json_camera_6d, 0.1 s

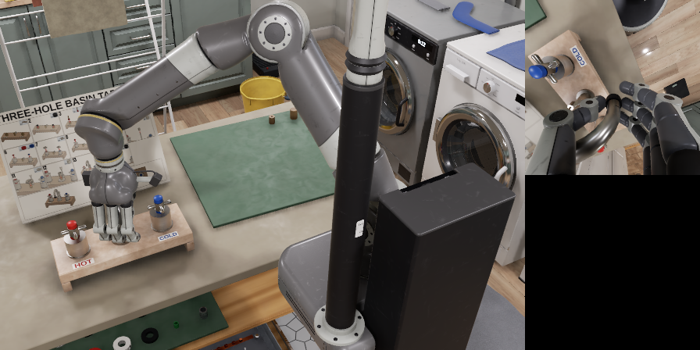R -312 117 1304, 2 79 61, -8 61 -79, 24, tips 0 -23 175, 30 20 177, 0 24 178, -30 19 177. Base. Camera 1054, -2 -79 -61
{"arm": {"position": [-0.312, 0.117, 1.304], "rotation": [0.996, 0.037, -0.077, -0.083, 0.609, -0.789], "gripper": 0.024, "thumb": [0.000, -0.023, 0.175], "index": [0.030, 0.020, 0.177], "middle": [0.000, 0.024, 0.178], "ring": [-0.030, 0.019, 0.177]}, "base": [0.000, 0.000, 0.000]}

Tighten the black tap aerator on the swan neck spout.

{"arm": {"position": [-0.312, 0.118, 1.304], "rotation": [0.973, 0.127, -0.192, -0.230, 0.596, -0.769], "gripper": 0.027, "thumb": [0.000, -0.025, 0.175], "index": [0.030, 0.023, 0.177], "middle": [0.000, 0.026, 0.178], "ring": [-0.030, 0.022, 0.177]}, "base": [0.000, 0.000, 0.000]}
